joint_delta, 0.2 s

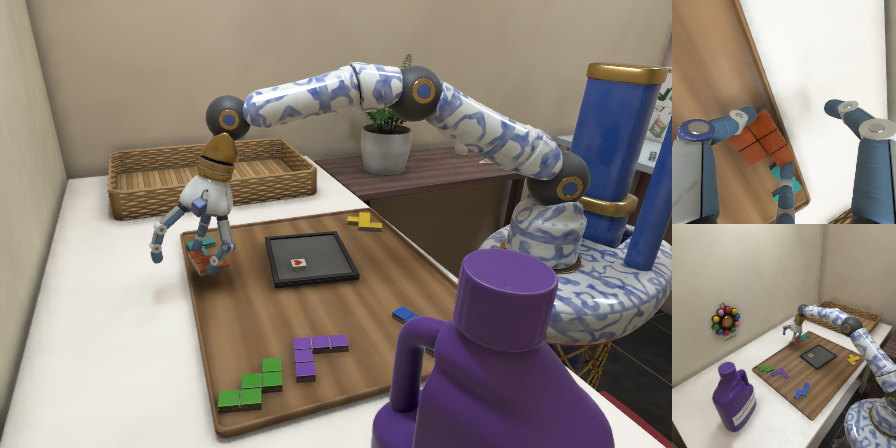R joints 41 56 19 48 -7 59 38, 666 -349 64, 35 -3 -94, 35 -92 16, 92, tips 0 -43 146, 51 29 147, -50 33 146. Torso joints 499. Camera 961 347 471, -61 -67 -42, -75 67 2

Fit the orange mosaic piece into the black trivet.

R532482532530506509411485t500509498i500500500m509489500
